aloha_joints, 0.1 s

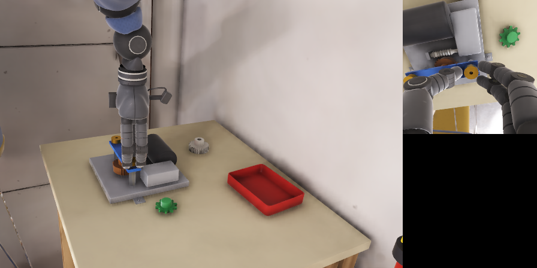R joints 130 31 -115 138 -63 20 -79, 508 -93 944, 0 1 -100, 6 -100 -1, 27, tips 0 -25 177, 15 24 178, -15 24 178. Torso joints 557. Camera 486 -861 1371, 21 88 -43, 98 -19 8
[2.261, 0.534, -2.015, 2.400, -1.092, 0.347, -1.378, 0.17, 0.000, -0.025, 0.177, 0.015, 0.024, 0.178, -0.015, 0.024, 0.178, 0.557]

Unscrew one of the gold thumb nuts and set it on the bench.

[2.256, 0.534, -2.010, 2.396, -1.103, 0.352, -0.964, 0.17, 0.000, -0.025, 0.176, 0.015, 0.024, 0.178, -0.015, 0.024, 0.178, 0.556]
